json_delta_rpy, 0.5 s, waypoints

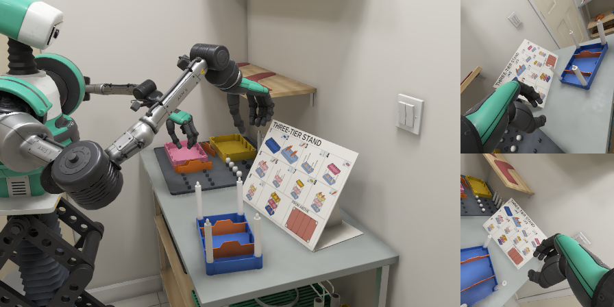R 553 -176 398, 12 11 -99, 75 64 16, 29, tips 15 25 124, 21 69 125, 4 69 125, -12 70 122, -28 72 109. L 408 232 221, 17 -3 -99, -86 48 -16, 24, tips 15 -27 125, 23 -66 126, 7 -66 125, -10 -41 66, -21 -40 59. Base. Camera 380 -1168 694, 12 93 -34, 99 -14 -4

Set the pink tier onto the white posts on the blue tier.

{"right": {"position": {"x": 0.2, "y": 0.0, "z": 0.0}, "rotation": {"roll": -0.1, "pitch": 0.0, "yaw": 0.0}, "thumb": {"thumb_x": 0.0, "thumb_y": 0.1, "thumb_z": 0.0}, "index": {"index_x": 0.0, "index_y": 0.0, "index_z": 0.4}, "middle": {"middle_x": 0.0, "middle_y": -0.5, "middle_z": 0.5}, "ring": {"ring_x": 0.0, "ring_y": -0.1, "ring_z": 0.0}, "little": {"little_x": 0.1, "little_y": -0.2, "little_z": 0.0}}, "left": {"position": {"x": -31.9, "y": 185.0, "z": -2.5}, "rotation": {"roll": -4.1, "pitch": -8.1, "yaw": 15.5}, "thumb": {"thumb_x": -0.5, "thumb_y": 0.1, "thumb_z": 0.0}, "ring": {"ring_x": 0.0, "ring_y": 0.0, "ring_z": 0.2}, "little": {"little_x": -0.4, "little_y": 0.0, "little_z": -0.7}}, "base": {"forward": 0.2, "left": 0.1, "turn_left": 0.0}}
